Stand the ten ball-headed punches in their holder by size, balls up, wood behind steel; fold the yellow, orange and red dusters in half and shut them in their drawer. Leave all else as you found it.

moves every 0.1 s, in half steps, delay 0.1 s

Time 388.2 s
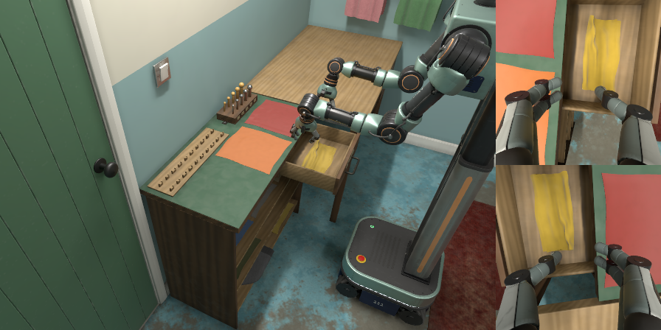C541 R587740621478596480412490547049t500466646i512532647m488532647e673682599 L564740573507593536591510459049t500534645i512468647m488467647e630683513

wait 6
L501498499
hold
B503504500
B510513500
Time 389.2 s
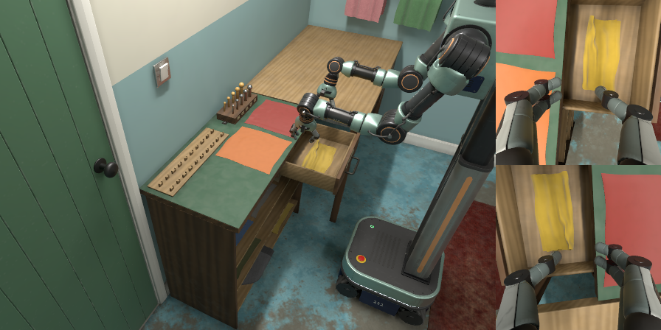C541 R587740621478596480412490547049t500466646i512533647m488533647e673682600 L564740573507593536591509459050t500534645i512467647m488467647e629682513

R500498497 B520524501
B529533501
B536542502
B540548502
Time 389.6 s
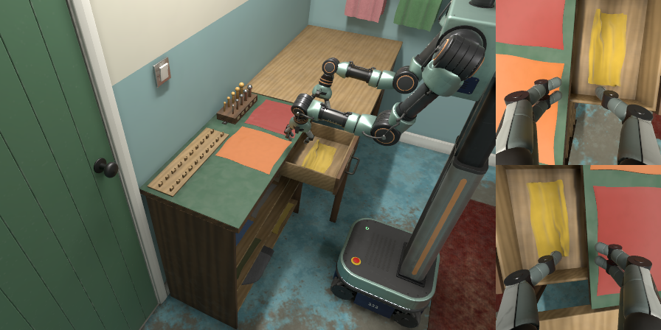C541 R579740617478595480412490546049t500466646i512533647m488533647e663682595 L555739569506593536591510459050t500534645i512467647m488467647e619682509

B541550502
B541550501
B540548501
B536542501
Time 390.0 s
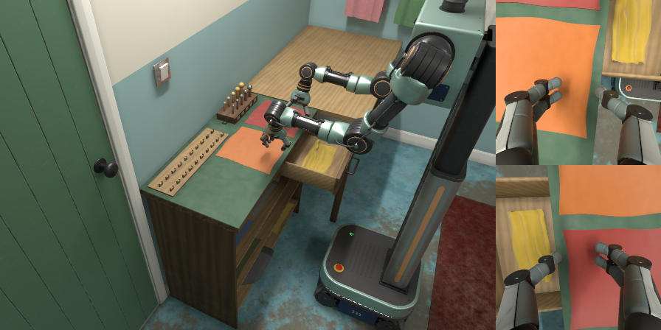C541 R553740606479596480412490546049t500466646i512533647m488533647e639682585 L529740558506593536591509460050t500534645i512467647m488467647e596682498

B529535501
B522526501
B513516501
hold
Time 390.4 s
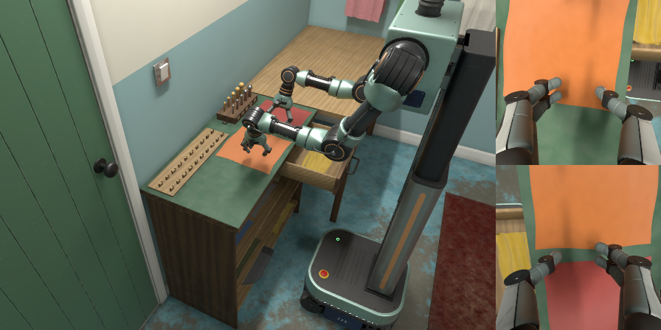C541 R534740597479596480412490546049t500466646i512533647m488533647e621682577 L511740550507593536591509460050t500534645i512467647m488467647e578682490

hold
hold
hold
hold
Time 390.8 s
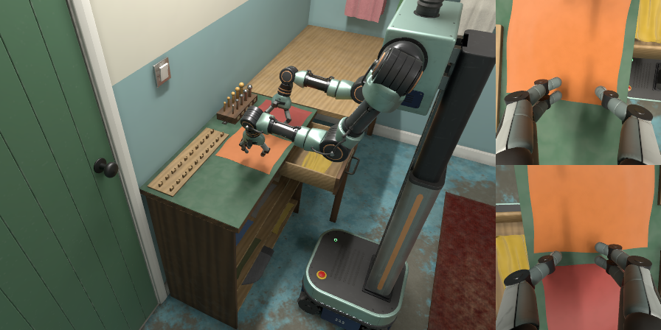C541 R534740597478595480412490546049t500466646i512533647m488533647e619682576 L511740549506593536591510460050t500534645i512467647m488467647e577682489

hold
hold
hold
hold
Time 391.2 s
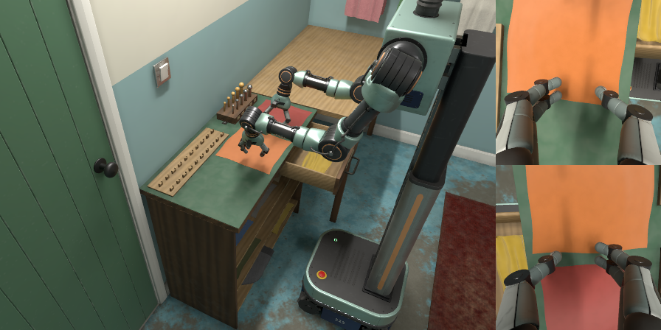C541 R533740597479596480412490546049t500466646i512533647m488533647e619682576 L510740549506593536591509460050t500534645i512467647m488467647e576682489

hold
R499500499501502499500 L497500500499502501500
R494502500503502497500 L493502501496502501500
R492506500504502496500 L490504501493502501500
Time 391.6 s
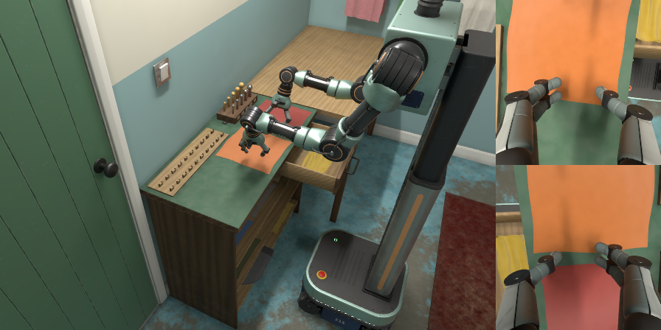C541 R533740597479596480412490546049t500466646i512533647m488533647e618682576 L510740549506593536591510460050t500534645i512467647m488467647e576682489

R489508500504500496500 L489506503490502501500
R486510500504500493500 L484510504489502503500
R482512502506498491500 L482512507487502501500
R482512502507498493500 L480512506484500502500
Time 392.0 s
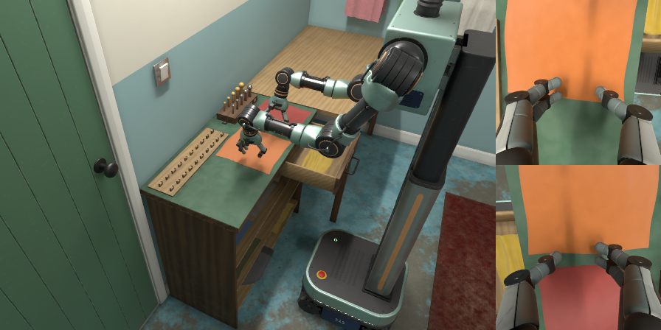C541 R531742597482597483412492546049t500466646i512533647m488533647e614680576 L507742550505595530590508458050t500534645i512467647m488467647e573680492

R480512500507498493500 L479512507484500502500
R482512502508500491500 L480514506483500503500
R482512502508500491500 L480512506482502504500
R484512499508500491500 L483510506482502504500
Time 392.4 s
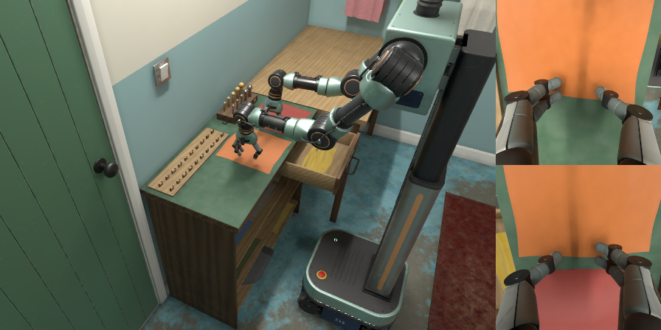C541 R526745598489599487411496545049t500466646i512533647m488533647e607676578 L502745551505598519590504457050t500534645i512467647m488467647e567676497

R487508499510500493500 L487506504483500506500
R492504500510500493500 L492506503483500506500
R494502500508500494500 L496504501484500507500
R499500499506500497500 L499498501
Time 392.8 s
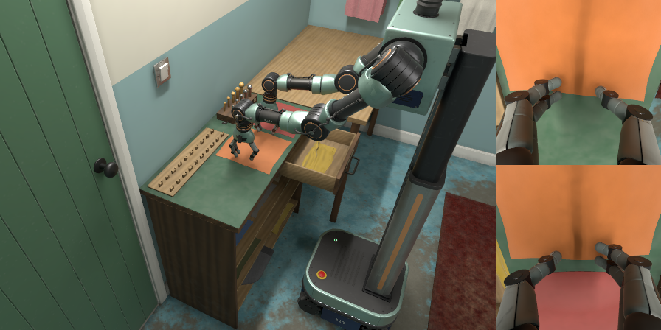C541 R523748598495600493411498545049t500466646i512533647m488533647e601671578 L499748552501600507590502456050t500534645i512467647m488467647e562670503

L501498501496500501500
hold
hold
hold
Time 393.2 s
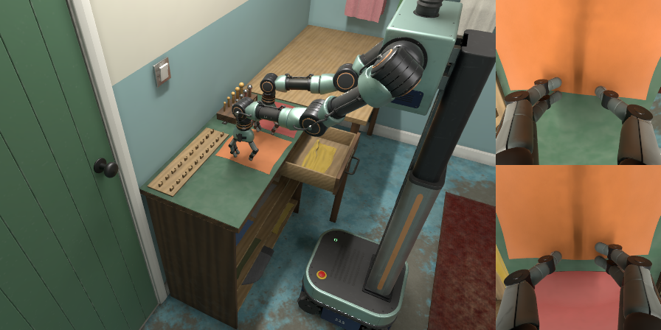C541 R523748598496600496411498545049t500466646i512533647m488533647e600670578 L498748552500600502590501456050t500534645i512467647m488467647e561668505

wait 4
R501502499501500499500 L503500497
R501506499 L503504500
R500510500503500500500 L503510500499500501500
R501512501503500500500 L501512501
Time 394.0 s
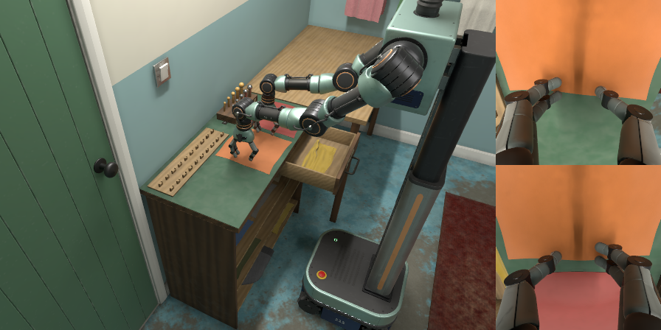C541 R523749598497600496411499545049t500466646i512533647m488533647e599670578 L499748552500600502590501456050t500534645i512467647m488467647e561668505

R501514501 L503514503
R500512500503500500500 L503514503499500501500
R501512499504500499500 L503512500
R501508499 L503506500
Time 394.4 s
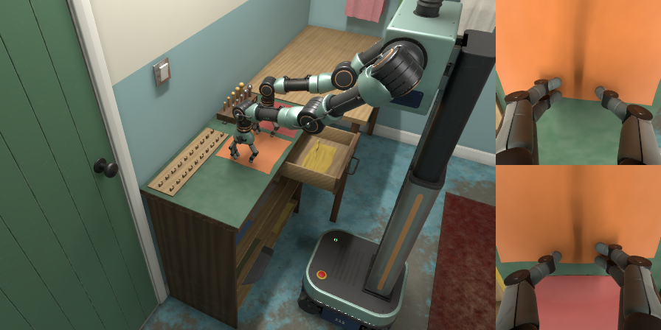C541 R523752599497600498411498545049t500466646i512533647m488533647e598668579 L498752553499600501590502456050t500534645i512467647m488467647e559666506

Rm500501500 L503504500
Rt500503500i500498500m500499500 Li500501500m500501500
Rt500505499i500495499m500495499 Lt500494499i500505499m500505499
Rt500511498i500491498m500491498 Lt500488498i500509498m500509498
